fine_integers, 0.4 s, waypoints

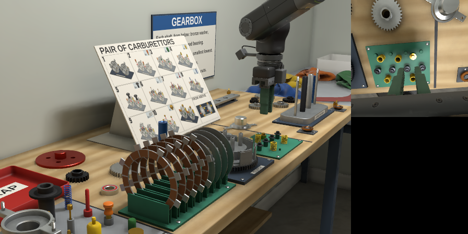R 304 -542 90, 0 0 -100, -65 -76 0, 19. Base. Camera 714 662 394, -13 -96 -26, -99 13 1
30444,-54236,9020,-29431,10886,-13,1941,0,0,0

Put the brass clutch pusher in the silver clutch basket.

30445,-55444,5767,-29421,10942,13,1941,1,2,-1
